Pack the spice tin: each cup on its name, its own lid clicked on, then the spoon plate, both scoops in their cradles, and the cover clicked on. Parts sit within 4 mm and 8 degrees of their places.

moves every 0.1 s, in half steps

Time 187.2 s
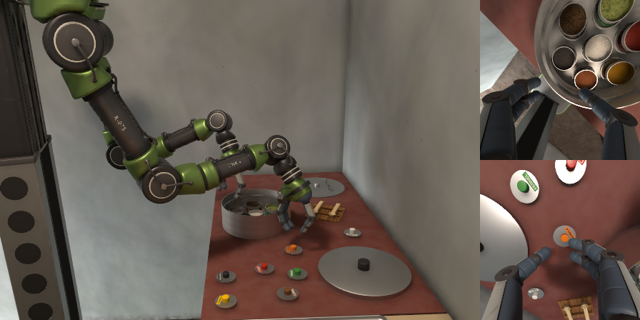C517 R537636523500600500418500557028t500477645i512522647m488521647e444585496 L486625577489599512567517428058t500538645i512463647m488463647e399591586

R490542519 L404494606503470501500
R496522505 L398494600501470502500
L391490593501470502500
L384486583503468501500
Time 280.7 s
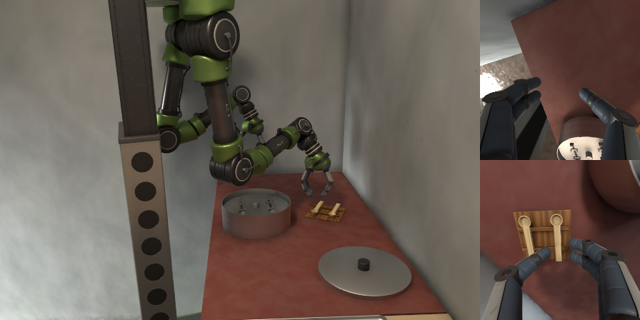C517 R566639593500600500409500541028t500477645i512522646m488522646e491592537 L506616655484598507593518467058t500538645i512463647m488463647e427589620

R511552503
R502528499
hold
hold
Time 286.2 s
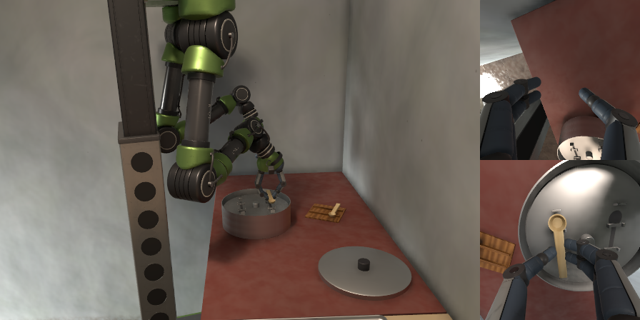C517 R522631576499600500400499494010t500487645i512514646m488514646e466588499 L506616654484598507593518467058t500538645i512463647m488463647e427589620

R500542500t500502500i500498500m500498500
R499536498t500499500i500501500m500501500
R499522498t500498500i500502500m500502500
Rt500497500i500503500m500503500
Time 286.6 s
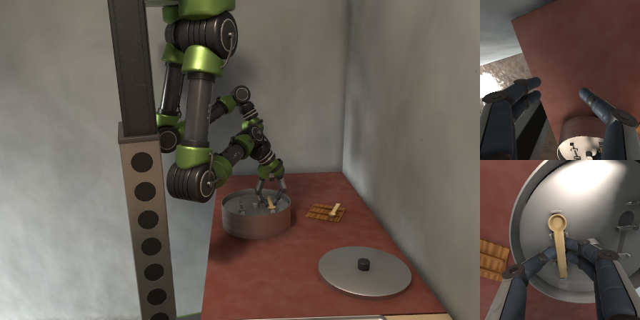C517 R522637576498600500400498494013t500486645i512516646m488516646e466588499 L506616654484598507593518467058t500538645i512463647m488463647e427589620

Rt500497500
hold
Ri500499500m500499500
Rt500496501
R500494500t500490501i500503500m500504500
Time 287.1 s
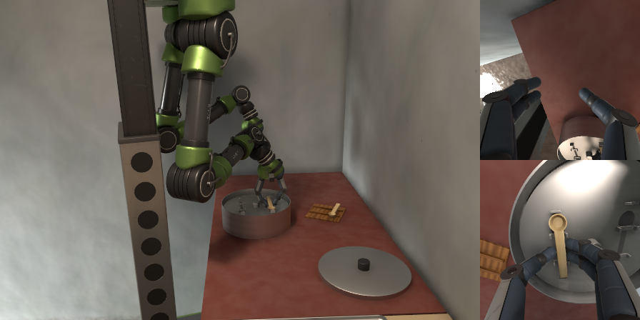C517 R522637576498600500400499494015t500485645i512517646m488517646e466588498 L506616654484598507593518467058t500538645i512463647m488463647e427589620

R502482499t500488501i500505500m500505500
R518462504500506500500t500489500
R543440508500516500500t500497500
R577438514500526500500t500502500
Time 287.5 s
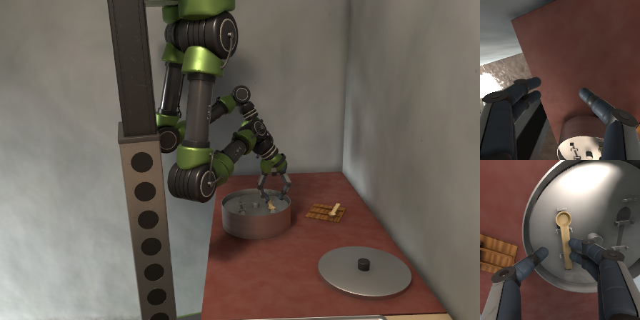C517 R526631576498600500400498499031t500474645i512521646m488522646e466588501 L506616654484598507593518467058t500538645i512463647m488463647e427589620

R607456520499534498500
R629478526499538498500
R642492528499538498500t500501500
R645496526499536498500
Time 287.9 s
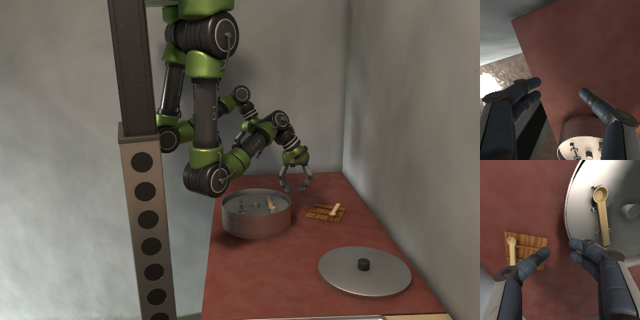C517 R547627581498600501402498520029t500476645i512522646m488522646e474592518 L506616655484598507593518467058t500538645i512463647m488463647e427589620

R647498526499534498500
R644508525499532498500
R640524525499528498500
R620550522498524497500
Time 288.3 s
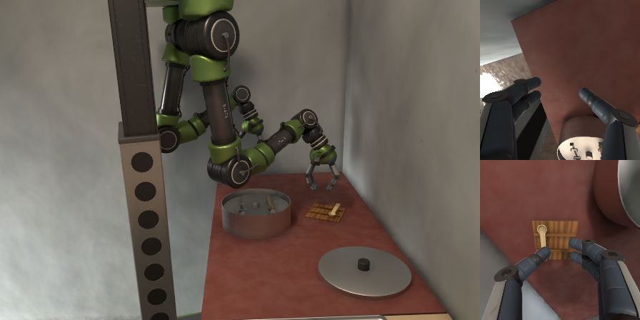C517 R570629585498600500407498536028t500477645i512522646m488522646e489592534 L506616655484598507593518467058t500538645i512463647m488463647e427589620

R592578517498520497500
R559586511501514497500
R528576505501508497500
R510552501
